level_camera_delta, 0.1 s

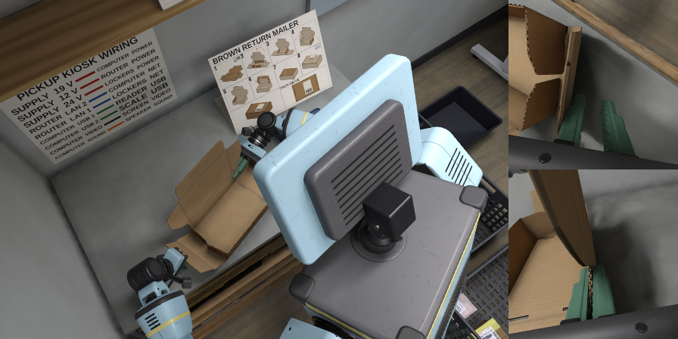R -149 1282 672, -59 27 -76, -79 0 62, 3. L -286 1270 364, 30 88 38, -55 48 -68, 20. Base. Camera 2134, -6 88 47, 100 6 0

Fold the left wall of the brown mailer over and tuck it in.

R500502500501500500498 L503480509504500505522 B500500500
